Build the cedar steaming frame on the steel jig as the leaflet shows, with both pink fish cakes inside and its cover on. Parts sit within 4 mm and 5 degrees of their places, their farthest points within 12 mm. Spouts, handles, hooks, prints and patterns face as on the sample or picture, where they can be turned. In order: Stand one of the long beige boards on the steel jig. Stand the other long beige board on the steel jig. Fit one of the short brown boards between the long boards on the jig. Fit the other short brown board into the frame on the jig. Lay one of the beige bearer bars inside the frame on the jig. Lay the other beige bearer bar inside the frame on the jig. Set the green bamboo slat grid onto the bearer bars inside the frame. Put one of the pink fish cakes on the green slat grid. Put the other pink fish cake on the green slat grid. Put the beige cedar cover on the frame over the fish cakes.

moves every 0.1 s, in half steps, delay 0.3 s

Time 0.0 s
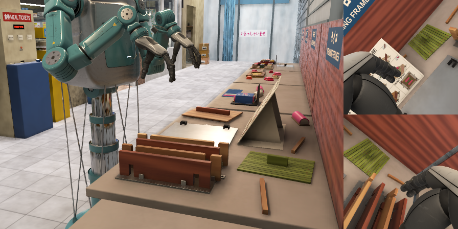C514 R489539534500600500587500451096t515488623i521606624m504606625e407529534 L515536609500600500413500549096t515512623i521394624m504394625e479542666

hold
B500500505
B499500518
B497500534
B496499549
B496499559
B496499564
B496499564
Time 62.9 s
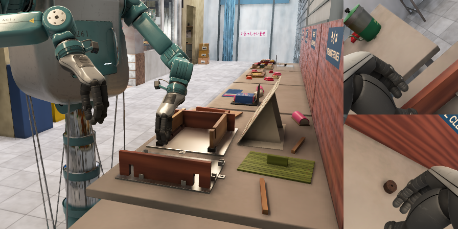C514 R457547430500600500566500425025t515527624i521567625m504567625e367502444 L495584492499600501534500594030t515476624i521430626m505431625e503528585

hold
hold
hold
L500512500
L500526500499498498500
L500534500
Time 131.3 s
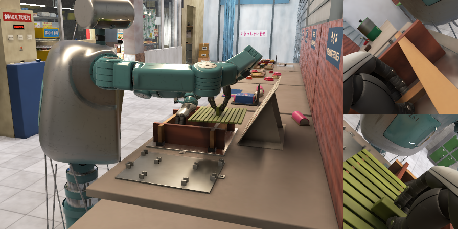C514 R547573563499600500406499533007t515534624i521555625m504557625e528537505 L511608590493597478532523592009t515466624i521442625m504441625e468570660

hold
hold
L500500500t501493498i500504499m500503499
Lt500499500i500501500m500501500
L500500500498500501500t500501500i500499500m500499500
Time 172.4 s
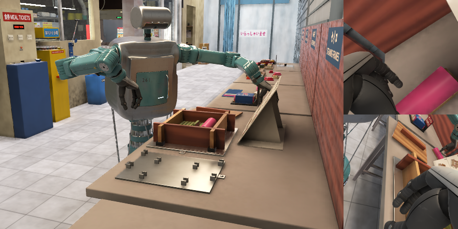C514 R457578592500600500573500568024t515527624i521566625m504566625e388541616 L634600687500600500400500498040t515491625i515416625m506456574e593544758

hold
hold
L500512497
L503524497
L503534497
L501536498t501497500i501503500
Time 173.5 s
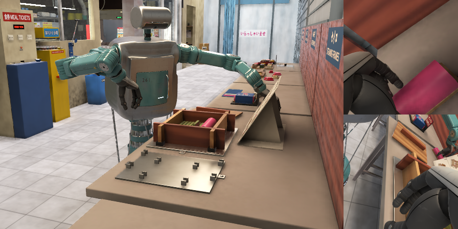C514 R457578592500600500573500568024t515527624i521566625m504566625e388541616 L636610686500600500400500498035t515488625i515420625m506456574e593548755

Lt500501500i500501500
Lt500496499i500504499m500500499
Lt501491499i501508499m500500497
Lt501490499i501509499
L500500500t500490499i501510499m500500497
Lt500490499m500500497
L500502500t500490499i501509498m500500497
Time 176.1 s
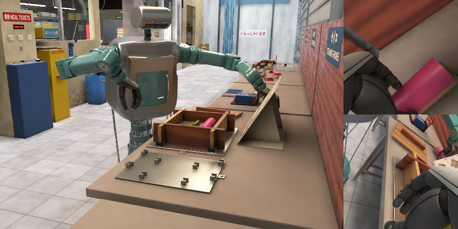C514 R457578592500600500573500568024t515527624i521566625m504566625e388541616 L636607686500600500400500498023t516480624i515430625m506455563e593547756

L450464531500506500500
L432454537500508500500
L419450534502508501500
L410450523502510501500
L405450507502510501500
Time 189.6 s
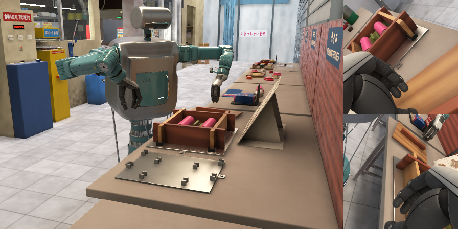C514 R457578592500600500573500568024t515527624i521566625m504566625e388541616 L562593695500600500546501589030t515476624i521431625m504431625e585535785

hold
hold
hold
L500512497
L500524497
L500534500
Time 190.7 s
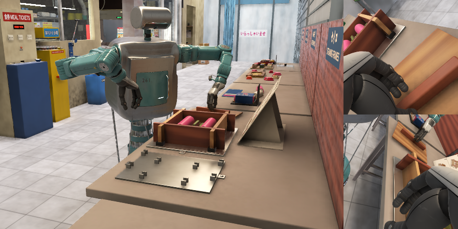C514 R457578592500600500573500568024t515527624i521566625m504566625e388541616 L559606700500600501553500585027t515475624i521433625m504432625e585536786

Lt502481493i499511495m500504497
Lt503475490i499516494m500508497
L500500500i499516494
Li500517494m500508497
hold
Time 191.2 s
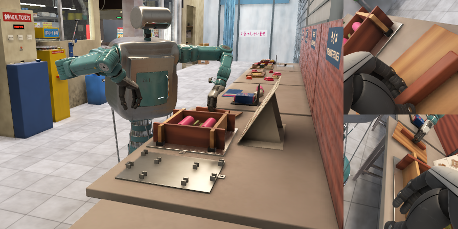C514 R457578592500600500573500568024t515527624i521566625m504566625e388541616 L559608700500600500553500585012t515466623i520439625m504439625e585536786

hold
Lm501507497
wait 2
L500490500
L501474498
L512448486497494500500
L520428473497486500500
L517426455498474499500
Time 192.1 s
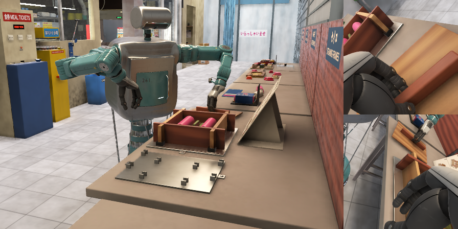C514 R457578592500600500573500568024t515527624i521566625m504566625e388541616 L559607700500600501553500585012t516467623i522440625m504439625e585536786

L510436438500466500500
L502446429500462500500
L498454428498460499500e529490435
L492462425497460500500
L489466423497460500500
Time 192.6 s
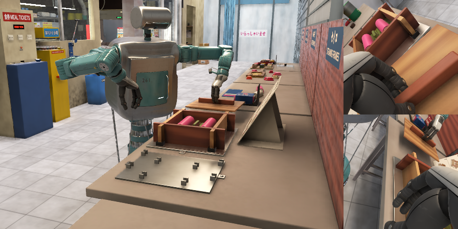C514 R457578592500600500573500568024t515527624i521566625m504566625e388541616 L563590689500600499534500594012t516467623i522440625m504439625e588535779

L485472422497460500500
L484474423497460500500
L482476422497460500500
L479480422497460500500
L478482421497460500500
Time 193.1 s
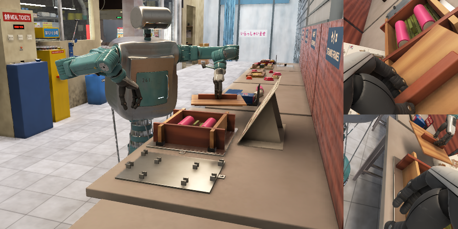C514 R457578592500600500573500568024t515527624i521566625m504566625e388541616 L560581668501600498498502600012t516467623i522440625m504439625e594532755

L476482423497460500500
L475484424497460500500e471484392
L474488423497460500500e463484395
L474490423497460500500e454488399
L471490423497462500500e448492404
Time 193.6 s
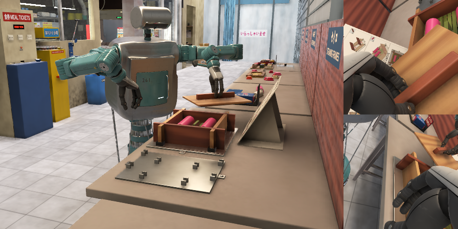C514 R457578592500600500573500568024t515527624i521566625m504566625e388541616 L554576647502600497462503592012t516467623i522440625m504439625e590529726

L471492423497462500500e440494407
L468494423497462500500e431498411
L467496425497460500500e423498417
L463498427496460502500e417500422
L460500427494462500500e409502428
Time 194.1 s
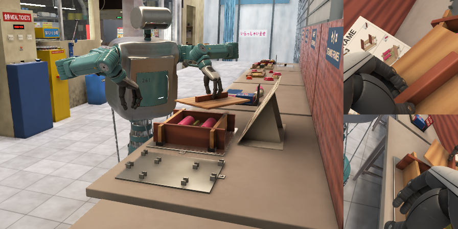C514 R457578592500600500573500568024t515527624i521566625m504566625e388541616 L547574626502600496431504572012t516467623i522440625m504439625e575527699

L457506430497464500500e399508433
L448514438497468500500e391514440
L443522449497474500500e395516454
L458526472497484500500e429516472
L479524490e469514487
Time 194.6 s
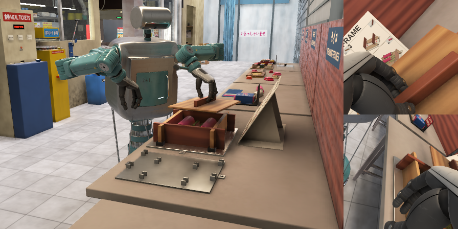C514 R457578592500600500573500568024t515527624i521566625m504566625e388541616 L536575606503600495410505543012t516466623i522440625m504439625e549529680

L496514499498498499500
L497506500
hold
hold
L502506501
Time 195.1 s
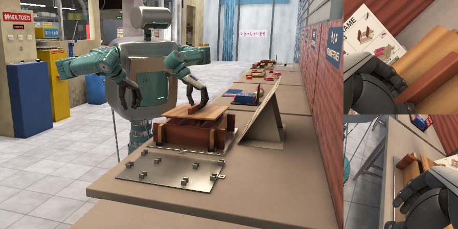C514 R457578592500600500573500568024t515527624i521566625m504566625e388541616 L529580601504600494406505533012t516466623i522440625m504439625e539532677

L500514500498498499500
L498518499497496497500
L498516499498496499500
L498514506
L497510510502498501500
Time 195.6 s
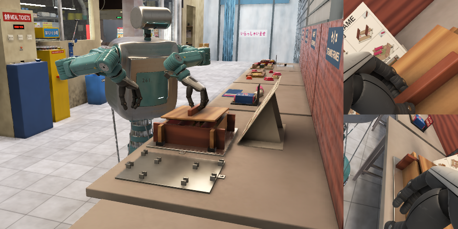C514 R457578592500600500573500568024t515527624i521566625m504566625e388541616 L528583601504600493406506532012t516466623i522440625m504439625e538534676

L499506504505500504500
L501506498506500505500
L502508494507500504500
L502506494506500502500
hold
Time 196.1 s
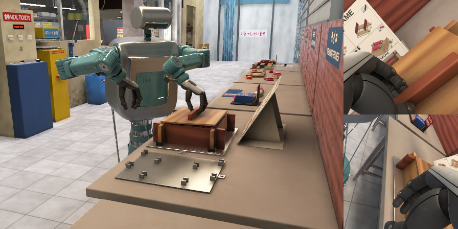C514 R457578592500600500573500568024t515527624i521566625m504566625e388541616 L528586602504600495405505531012t516466623i522440625m504439625e538535676

Lt503477491i498517492m500508496
hold
hold
L500502500t502488496i499509497m500504498
Lt501500500i501500500m500500501
L500500500t500501500i501499500m500499500
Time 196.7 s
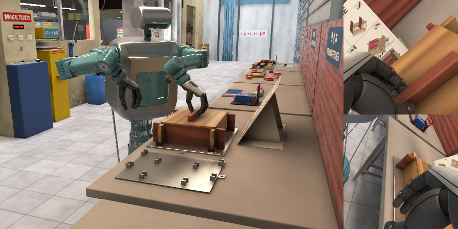C514 R457578592500600500573500568024t515527624i521566625m504566625e388541616 L528587601501600498405502531013t515467623i521440625m504439624e536536676

L500496500t500501500i500499500m500498500
L500484500t500501500i500498500m500498500
L502468501t500502500i500498500m500497500
L508452509t500507500i500494500m500495500
L516442521t500506500
L526442538i499496500e556462521
L536448551
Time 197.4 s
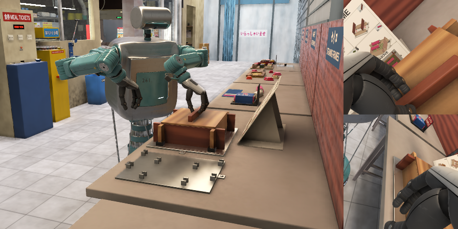C514 R457578592500600500573500568024t515527624i521566625m504566625e388541616 L529582602501600498405502531020t515470624i522436625m504435625e538533676

L537456552
L532462546e552464528
L523472535e535458524
L515480523e520468517
L507490511
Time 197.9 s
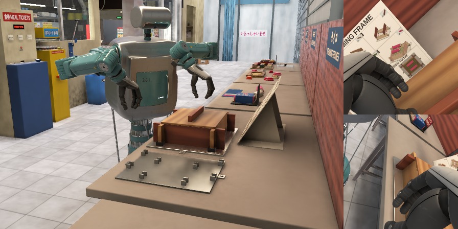C514 R457578592500600500573500568024t515527624i521566625m504566625e388541616 L536569612502600498405502531029t515475624i521431625m504431625e551526682

hold
hold
hold
hold
hold
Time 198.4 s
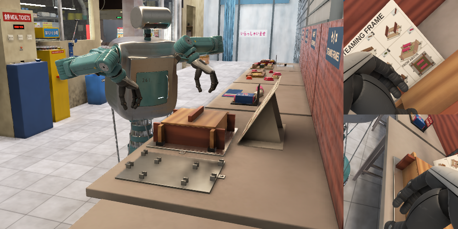C514 R457578592500600500573500568024t515527624i521566625m504566625e388541616 L539565617501600498405502531029t515475624i521431625m504431625e556519686

hold
hold
hold
hold
hold
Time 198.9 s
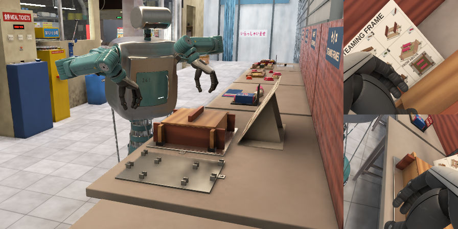C514 R457578592500600500573500568024t515527624i521566625m504566625e388541616 L539565617501600498405502531029t515475624i521431625m504431625e556519686

hold
hold
hold
hold
hold
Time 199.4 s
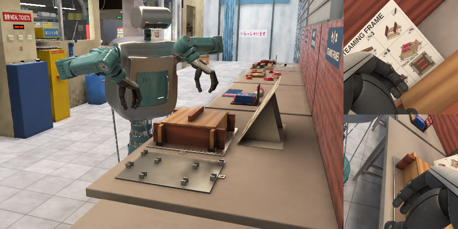C514 R457578592500600500573500568024t515527624i521566625m504566625e388541616 L539565617501600498405502531029t515475624i521431625m504431625e556519686

done
